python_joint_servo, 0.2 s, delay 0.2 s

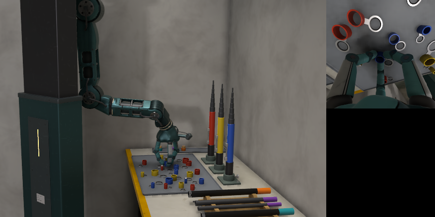R joints 55 -5 92 31 -59 127, 300 -227 23, 0 0 -100, -98 19 0, 20, tips 0 -19 152, 14 8 151, -18 10 152. Torso joints 734. Base. Camera -1062 -1232 548, 79 59 -17, 61 -80 1
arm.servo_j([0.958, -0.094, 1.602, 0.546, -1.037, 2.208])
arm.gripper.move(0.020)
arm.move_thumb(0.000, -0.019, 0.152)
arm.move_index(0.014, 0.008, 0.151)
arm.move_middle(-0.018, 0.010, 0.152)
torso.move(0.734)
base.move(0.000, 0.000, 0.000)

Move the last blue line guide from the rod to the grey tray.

arm.servo_j([0.959, -0.093, 1.596, 0.548, -1.033, 2.204])
arm.gripper.move(0.027)
arm.move_thumb(0.000, -0.023, 0.152)
arm.move_index(0.016, 0.009, 0.151)
arm.move_middle(-0.020, 0.011, 0.152)
